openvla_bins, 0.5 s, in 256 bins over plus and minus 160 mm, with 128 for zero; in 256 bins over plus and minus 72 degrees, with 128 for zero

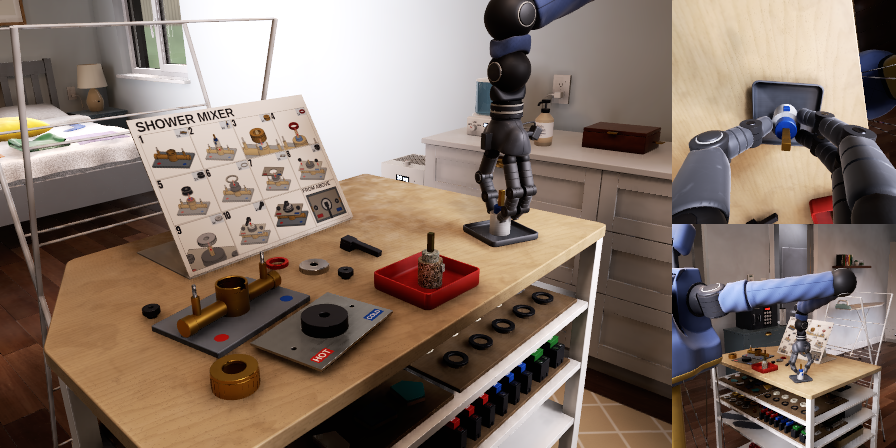R 327 -33 1147, 4 94 33, 36 30 -88, 30, tips 0 -26 176, 15 26 178, -15 26 178. Camera 420, -4 -94 -33

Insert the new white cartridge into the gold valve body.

127 115 123 128 129 128 25 128 128 128 128 127 128 128 127 128
